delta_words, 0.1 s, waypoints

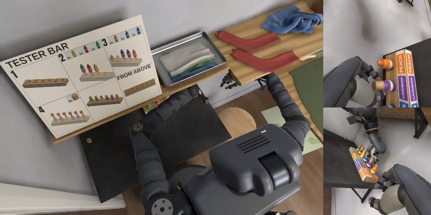R 357 1013 614, -51 85 -10, -86 -50 13, 10, tips 15 29 124, 15 65 125, 6 43 74, -10 40 66, -21 39 60. L 128 1011 609, -36 91 21, -50 0 -87, 8, tips 17 -29 124, 18 -60 125, 6 -45 63, -10 -43 56, -22 -41 51. Base. Camera 1085, 0 90 43, 100 0 0

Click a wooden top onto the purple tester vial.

R left 1t500501500i500499500m500500499r500501500l500500500 L left 1 down 2 near 1 tipaway 0 close 8t504479493i501521491m500500500r501501500l501501501 B501500500
